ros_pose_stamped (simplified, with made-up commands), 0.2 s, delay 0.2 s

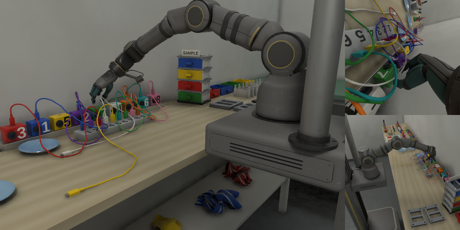R 680 113 90, 50 0 -87, 0 100 0, 13, tips 13 21 105, 13 57 105, 6 37 62. Base. Camera -204 768 326, 61 -75 -26, -77 -64 0
pose: {position: {x: 0.6802, y: 0.1130, z: 0.0899}, orientation: {x: -0.001, y: 0.966, z: 0.001, w: 0.260}}
gripper: {position: 0.0131}
thumb: {thumb_x: 0.0129, thumb_y: 0.0214, thumb_z: 0.1047}
index: {index_x: 0.0132, index_y: 0.0573, index_z: 0.1054}
middle: {middle_x: 0.0055, middle_y: 0.0369, middle_z: 0.0622}
base: {forward: 0.0000, left: 0.0000, turn_left: 0.000}

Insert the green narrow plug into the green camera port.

pose: {position: {x: 0.6696, y: 0.0691, z: 0.1123}, orientation: {x: -0.058, y: 0.964, z: 0.016, w: 0.259}}
gripper: {position: 0.0126}
thumb: {thumb_x: 0.0129, thumb_y: 0.0215, thumb_z: 0.1046}
index: {index_x: 0.0132, index_y: 0.0576, index_z: 0.1054}
middle: {middle_x: 0.0055, middle_y: 0.0369, middle_z: 0.0617}
base: {forward: -0.0001, left: 0.0001, turn_left: 0.000}
